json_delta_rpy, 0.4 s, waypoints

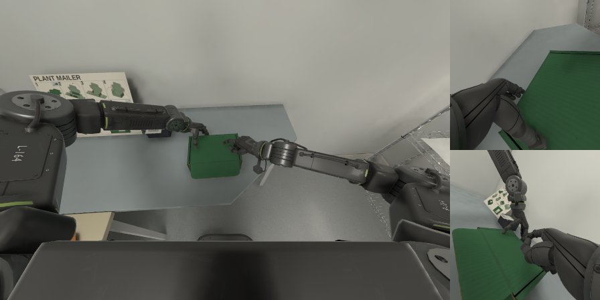R 448 -35 138, 12 42 -90, 73 57 37, 0, tips 27 65 79, 24 93 102, 4 33 54, -9 32 49, -19 32 46. L 554 110 82, -21 -13 -97, -89 43 14, 81, tips 14 10 103, 18 -89 104, 3 -89 105, -11 -90 102, -23 -87 86. Base. Head 0 56. Camera 125 0 637, 56 0 -83, 0 -100 0

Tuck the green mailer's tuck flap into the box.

{"right": {"position": {"x": -50.9, "y": 59.1, "z": -10.5}, "rotation": {"roll": -18.5, "pitch": 7.8, "yaw": 2.0}, "thumb": {"thumb_x": 0.0, "thumb_y": -0.1, "thumb_z": 0.0}, "index": {"index_x": -0.1, "index_y": -0.1, "index_z": 0.0}, "middle": {"middle_x": 0.0, "middle_y": 0.0, "middle_z": 0.6}, "ring": {"ring_x": 0.0, "ring_y": 0.0, "ring_z": -0.2}, "little": {"little_x": 0.8, "little_y": -0.6, "little_z": 0.7}}, "left": {"position": {"x": 0.8, "y": 0.0, "z": -2.4}, "rotation": {"roll": -0.2, "pitch": -0.4, "yaw": 0.2}, "thumb": {"thumb_x": 2.0, "thumb_y": -3.0, "thumb_z": 1.0}, "index": {"index_x": 0.0, "index_y": -0.8, "index_z": -0.3}, "middle": {"middle_x": 0.0, "middle_y": -0.1, "middle_z": 0.0}, "ring": {"ring_x": 0.0, "ring_y": -0.1, "ring_z": 0.0}, "little": {"little_x": -0.5, "little_y": -0.5, "little_z": -0.6}}}
